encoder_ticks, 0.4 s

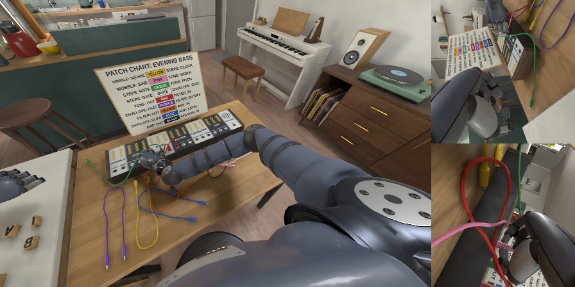R joints 62 11 -103 93 -18 -60 23, 578 84 67, 90 -22 -37, 24 97 1, 0, tips 16 36 106, 18 56 108, 6 45 63, -10 43 56, -22 42 51. L joints 101 95 -114 104 -51 33 68, 506 440 175, 69 12 -71, -18 98 0, 11, tips 18 -29 107, 17 -65 108, 6 -44 74, -10 -41 66, -22 -39 60. Torso joints 661. Base. Camera 119 -28 606, 58 -24 -78, -38 -93 0
2758,2178,875,3102,1844,1362,2305,0,16,36,106,18,56,108,6,45,63,-10,43,56,-22,42,51,3199,3126,751,3237,1462,2418,2821,11,18,-29,107,17,-65,108,6,-44,74,-10,-41,66,-22,-39,60,661,0,0,2048

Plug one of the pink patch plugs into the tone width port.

2750,2177,871,3089,1839,1367,2309,0,20,55,95,23,38,96,6,45,63,-10,44,55,-22,42,51,3199,3122,750,3234,1463,2419,2822,11,18,-29,107,18,-65,108,6,-44,74,-10,-41,66,-21,-39,60,660,0,0,2048
